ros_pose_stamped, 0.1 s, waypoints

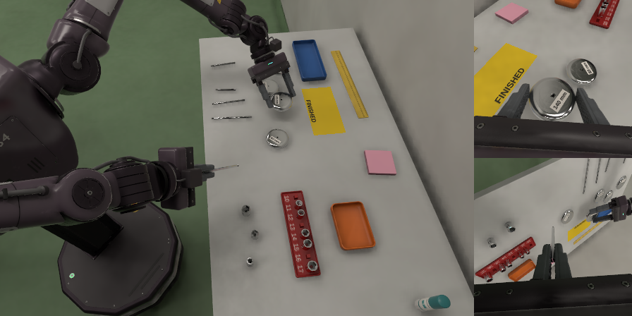R 403 248 1050, 12 70 -71, -50 66 57, 5. L 379 619 919, 70 -29 -65, -43 -90 -7, 69. Camera 632 39 1623, -30 41 -86, 82 57 -1
right_pose: {position: {x: 0.4026, y: 0.2484, z: 1.0502}, orientation: {x: -0.216, y: 0.898, z: 0.352, w: 0.152}}
right_gripper: {position: 0.0051}
left_pose: {position: {x: 0.3789, y: 0.6194, z: 0.9185}, orientation: {x: 0.881, y: -0.216, z: 0.415, w: 0.064}}
left_gripper: {position: 0.0693}

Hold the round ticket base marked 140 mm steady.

right_pose: {position: {x: 0.4026, y: 0.2488, z: 1.0499}, orientation: {x: -0.213, y: 0.898, z: 0.354, w: 0.151}}
right_gripper: {position: 0.0000}
left_pose: {position: {x: 0.3900, y: 0.5700, z: 0.9265}, orientation: {x: 0.872, y: -0.346, z: 0.343, w: 0.039}}
left_gripper: {position: 0.0593}
